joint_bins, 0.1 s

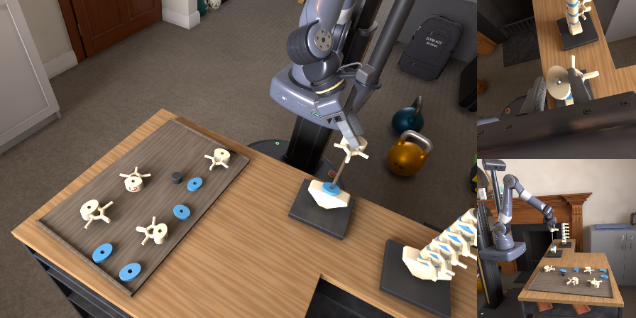R joints -15 25 103 51 61 65, 396 245 267, -12 67 -74, 98 18 0, 36. Torso joints 461. Base. Camera 988 310 716, -59 -35 -73, -59 80 9

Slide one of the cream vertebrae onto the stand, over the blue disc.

128 137 131 135 120 116 1 128 128 128 128
